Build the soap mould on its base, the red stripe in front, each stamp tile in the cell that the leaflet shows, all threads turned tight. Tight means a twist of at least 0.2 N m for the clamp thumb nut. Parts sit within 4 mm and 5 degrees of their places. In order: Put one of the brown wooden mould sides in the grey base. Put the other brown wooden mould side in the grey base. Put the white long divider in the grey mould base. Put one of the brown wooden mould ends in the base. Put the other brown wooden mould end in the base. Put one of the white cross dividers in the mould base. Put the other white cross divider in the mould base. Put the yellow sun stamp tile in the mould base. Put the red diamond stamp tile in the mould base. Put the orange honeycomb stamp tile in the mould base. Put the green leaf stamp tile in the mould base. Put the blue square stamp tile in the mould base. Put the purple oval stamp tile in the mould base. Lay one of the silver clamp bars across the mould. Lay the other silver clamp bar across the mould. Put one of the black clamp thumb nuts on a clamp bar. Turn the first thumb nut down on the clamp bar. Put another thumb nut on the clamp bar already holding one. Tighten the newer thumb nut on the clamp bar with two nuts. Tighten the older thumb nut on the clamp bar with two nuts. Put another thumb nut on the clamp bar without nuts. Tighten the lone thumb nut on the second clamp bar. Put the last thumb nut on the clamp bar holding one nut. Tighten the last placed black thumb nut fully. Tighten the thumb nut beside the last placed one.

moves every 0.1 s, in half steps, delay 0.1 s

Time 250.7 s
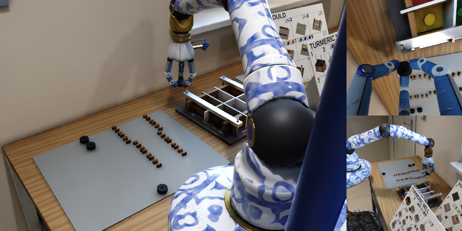C533 R510634515500600500499500400020t500482646i516509646m484509646e540546444

R517500512500480500500
R506500503500494500500
Rt500509496i488492493m513492493
Rt500507497i490494495m510494495
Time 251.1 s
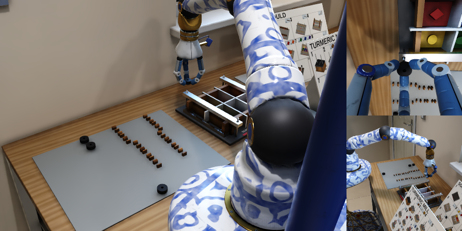C533 R515634518500600500517500402020t500482646i516509646m484509646e543548446

hold
Rt500508497
R498500500
R498502500502500500500
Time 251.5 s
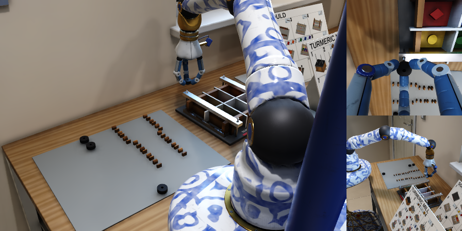C533 R515634518500600500517500401021t500481646i516509646m484509646e542548446

R498506500
R500510500
R500512500
R500510500
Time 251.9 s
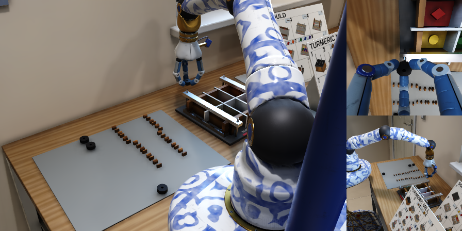C533 R514636518500600501517501401021t500481646i516509646m484509646e542548446

R500510500
R500510500
R500510500
R500510500
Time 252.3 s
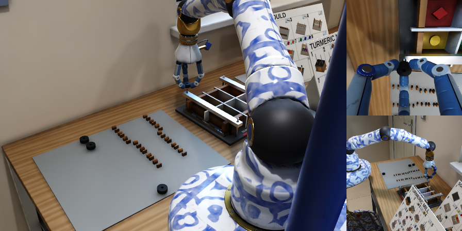C533 R514638518500600501517501401021t500481646i516509646m484509646e542549446

R500512500
R500512500
R500512500
R500498500t500509496
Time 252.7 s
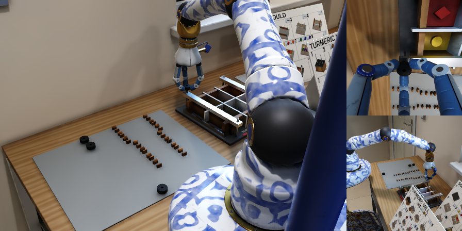C533 R514640518500600501517501401021t500481646i516509646m484509646e542551447

Rt500510495i489493494m512493494
R500494500
hold
hold
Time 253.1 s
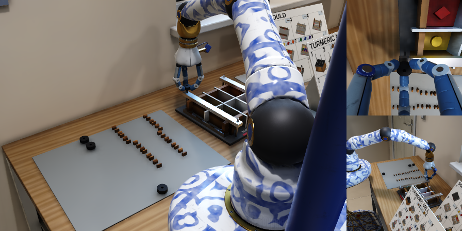C533 R514640518500600501517501401021t500482646i517509646m484509646e542550446

hold
hold
R500500498
R500498498500498500500
